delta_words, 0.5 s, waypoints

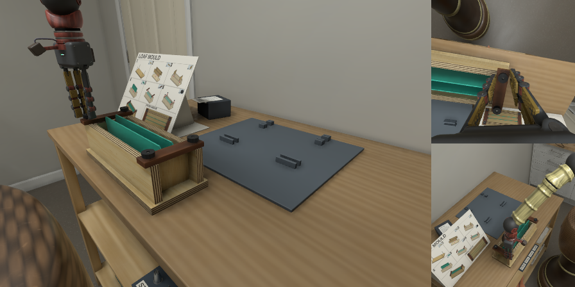R -367 185 667, 0 100 0, -82 0 57, 34. Base. Camera 325, -1 40 92, 100 1 0

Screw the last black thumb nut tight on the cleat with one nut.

R left 1 down 1 ccw 69 B500500500
